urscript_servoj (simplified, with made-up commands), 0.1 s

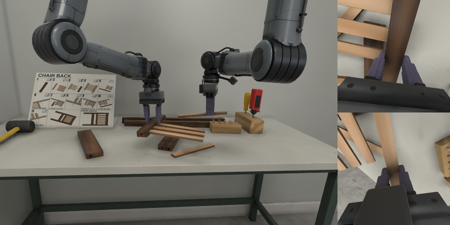R joints -10 1 -19 105 -39 -98 -27, 315 -94 150, -1 -5 -100, 100 -8 0, 25. L joints -27 5 -17 111 -1 -83 18, 250 137 105, 0 -7 -100, 0 100 -7, 39. Torso joints 654. Base. Camera -519 -120 349, 94 23 -25, 25 -97 4
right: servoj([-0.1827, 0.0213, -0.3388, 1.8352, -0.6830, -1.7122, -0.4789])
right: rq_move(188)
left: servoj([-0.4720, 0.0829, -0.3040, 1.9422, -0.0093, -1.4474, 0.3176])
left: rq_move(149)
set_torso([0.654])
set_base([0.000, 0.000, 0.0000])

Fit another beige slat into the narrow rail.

right: servoj([-0.1161, 0.0144, -0.4674, 1.7488, -0.7114, -1.7155, -0.4869])
right: rq_move(255)
left: servoj([-0.4745, 0.0740, -0.2956, 1.9439, -0.0141, -1.4495, 0.3109])
left: rq_move(255)
set_base([0.000, 0.000, 0.0001])
